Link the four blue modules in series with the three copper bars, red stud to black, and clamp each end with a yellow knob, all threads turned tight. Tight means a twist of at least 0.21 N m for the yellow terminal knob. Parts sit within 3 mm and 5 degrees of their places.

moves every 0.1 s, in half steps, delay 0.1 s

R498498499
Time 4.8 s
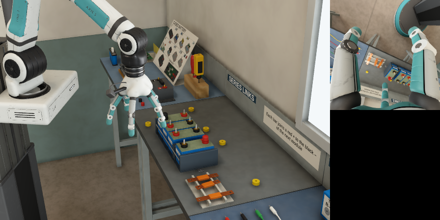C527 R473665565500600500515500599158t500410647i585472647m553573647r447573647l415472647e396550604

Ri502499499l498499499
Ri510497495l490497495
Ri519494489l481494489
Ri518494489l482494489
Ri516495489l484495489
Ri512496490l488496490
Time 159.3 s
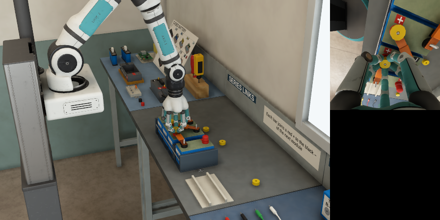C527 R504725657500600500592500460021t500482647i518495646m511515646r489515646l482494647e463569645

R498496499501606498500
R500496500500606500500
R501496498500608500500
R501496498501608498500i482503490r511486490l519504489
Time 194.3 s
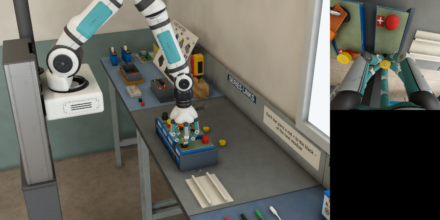C527 R511725634500600500445500416021t500482646i518494646m511515646r488514647l483494646e467570630

R499496498500576500500t500500499i499500500m499500500r500499500l501500500
Rt500499500i501500500m500501500r499500500l499500500
R499498498500488500500m500501500r499500500
R499498498500444500500t500499499i501500499m500501499r500500499l500500499
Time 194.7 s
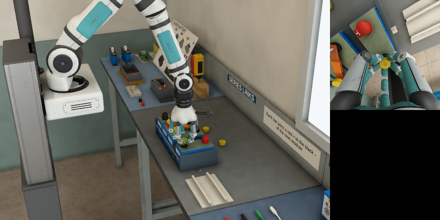C527 R511724634500600500410500456024t500480646i519493647m512516646r487516647l481494647e467570630

R498498499500412500500t500499499m501501499r500501499l500500499
R498498499500398500500t500496500i503499500m502503500r499503499l497499499
R499498498500394500500m502502500r500504499
R499498498500392500500r499503500
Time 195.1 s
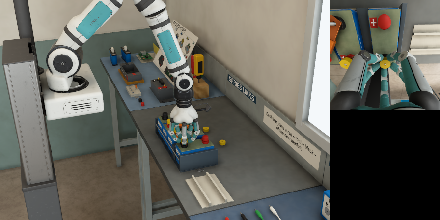C527 R511724634500600500448500415027t500479645i520494646m512518646r486517647l480493646e467570630

R498500499500392500500
R498500499500394500500i501500500
R499498498500394500500m501500501r500501500l499500501
R499498498500392500500
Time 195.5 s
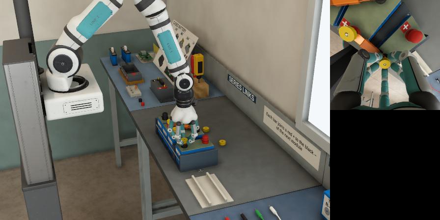C527 R511724634500600500524500403032t500476646i523493647m513519646r485519646l477493646e467570631

R498498499500392500500t500499501m501501501
R498498499500394500500i501499500
R499498498500394500500
R499500498502394501500
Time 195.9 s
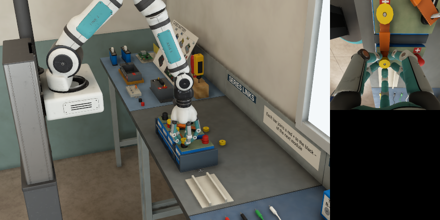C527 R512724634500600500586500450033t500475647i523493647m514520647r485520646l476492647e467570631

R498500499500392500500
R498498499500392500500
R498498499500394500500
R499498498500394500500
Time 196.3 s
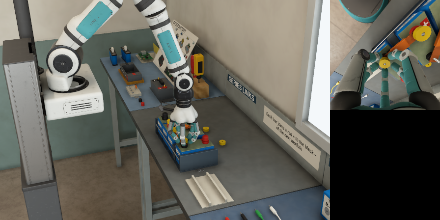C527 R511724634500600500596500527034t500475647i524492647m514520647r485520646l476492647e467570630

R499498498500392500500
R498498499500392500500
R498498499500394500500
R498498499500394500500
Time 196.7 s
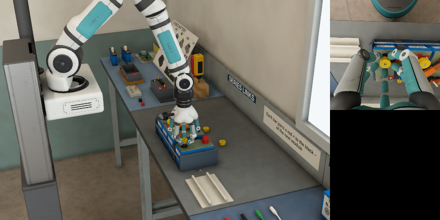C527 R511724634500600500548500588034t500475647i524492647m514520647r485520646l476492647e467570630

R499498498501394498500
R499500498501392498500
R499500498500392500500
R498498499500394500500
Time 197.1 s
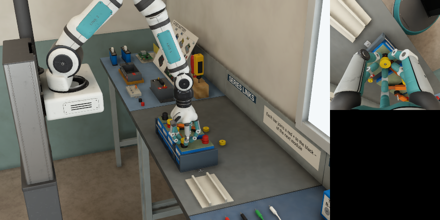C527 R511724634500600500471500596034t500475647i524492647m514520647r485520646l476492647e467570630

R498498499500394500500t500504500i498501500m498498500r502498500l503501500
R498498499500392500500t500506500i495502500m497496500r503497500l505502500
R498498499500406500500t500506500r503497500l505502500
R499498498500446500500t500506500i495502500m497495500r503496500l506502500
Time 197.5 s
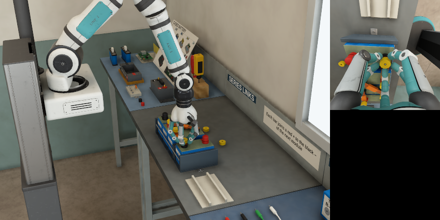C527 R511724634500600500411500546029t500478647i523493647m513519647r486519646l478493647e467570630

Rt500506500i495502500m497495500r503496500l506502500
Rt500501499i500500499m500499499r501498500l501500499
Rt500505497i493501497m496494496r504495497l508502496
R498500499501514498500t500510493i487503492m492488491r508489492l514504491
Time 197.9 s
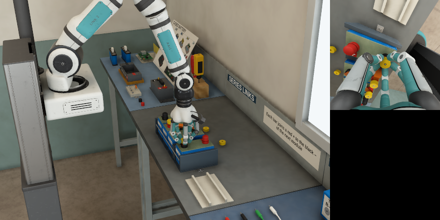C527 R512724634500600500403500524023t500482648i520494648m512517648r488517648l481494648e467570630

R498500499501552498500t500515492i481505489m489484489r511485489l520506488
R498498499500588500500
R499498498500604500500t500510495i488504494m491490494r506491494l513503493
R498498499500608500500t500511494i486505492m490488492r508489492l516503491
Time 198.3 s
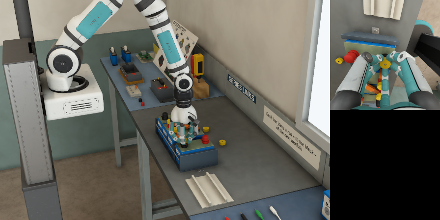C527 R511725634500600500417500556021t500482647i518494646m512515646r489515646l482495646e467570630

R498496499500608500500t500513493i484506491m488486491r509487491l518503490
R498498499502608501500i483506490m488486490r509486491
R498498499502608501500
R498496499500606500500
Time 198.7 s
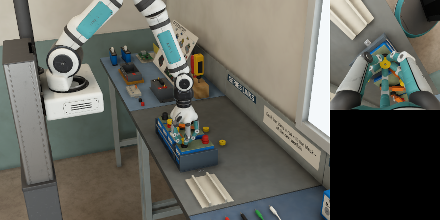C527 R511725634500600500482500598021t500482647i519494646m511515646r489515646l482495646e467570630

R498496499500606500500
R500498500500608500500
R500496500500608500500
R500496500500606500500
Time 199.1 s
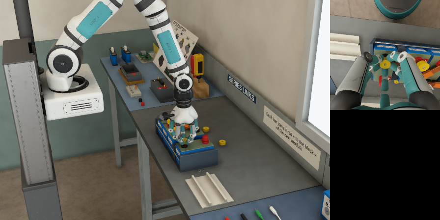C527 R511725633500600500558500581021t500482647i518494646m511515646r489515646l482495646e467570630

R500496500500608500500
R500496500501608498500
R500496500501606498500
R501496498500606500500r511487491l519504489
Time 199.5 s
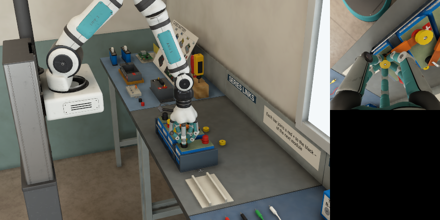C527 R511725634500600500599500515021t500482647i518494646m511515646r489515646l482495647e467570631

R501496498502608501500
R501496498501608498500
R501496498501608498500
R501496498500608500500
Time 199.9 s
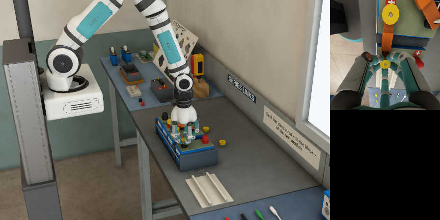C527 R511725634500600500580500440021t500482647i518494646m511515646r489515646l482495647e467570630

R501496498500608500500
R501496498500606500500
R501496498501606498500
R499496498501608498500
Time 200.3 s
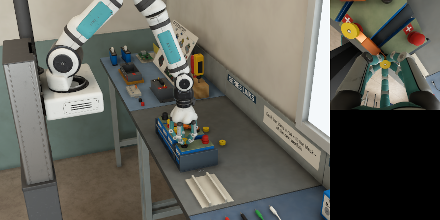C527 R511725634500600500513500401021t500482647i518494646m511515646r489515646l482495647e467570630

R499496498500608500500
R499496498500606500500m488486490l519503489
R499496498500604500500t500511495i486505493m490489493r509489493l516502492
R499496498500588500500t500504498i495502497m496496497r503496497l506501497
